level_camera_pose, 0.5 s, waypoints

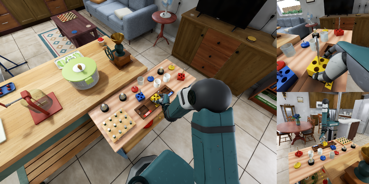R 136 753 434, -56 69 46, 67 4 74, 32, tips 15 14 124, 16 78 125, 6 44 63. Base. Head 50 57. Camera 805, 0 84 54, 100 0 0
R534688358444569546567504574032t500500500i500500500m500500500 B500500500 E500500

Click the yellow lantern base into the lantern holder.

R534690358444569546567504574017t505545485i506454481
